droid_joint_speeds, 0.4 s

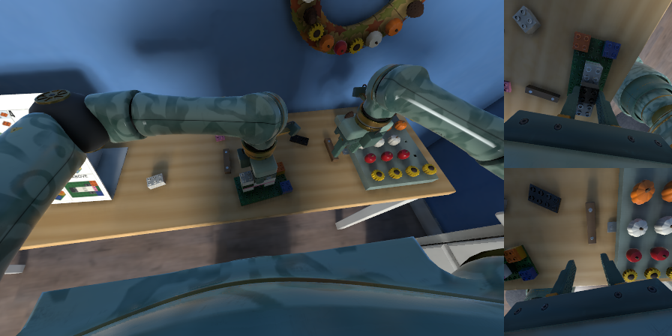R joints 48 62 -44 120 110 -121 81, 421 -313 92, 0 0 -100, 15 -99 0, 46. L joints 87 5 -93 103 110 -108 52, 379 -52 94, 0 -1 -100, -99 -15 0, 30. Torso joints 254. Base. Camera 166 -9 530, 47 -6 -88, -13 -99 0

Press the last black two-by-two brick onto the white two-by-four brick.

[0.00, 0.00, 0.00, -0.01, 0.00, 0.00, -0.01, 0.58, -0.07, -0.01, -0.02, -0.05, -0.08, 0.03, -0.05, 1.00, -0.001, 0.000, 0.000, 0.000]
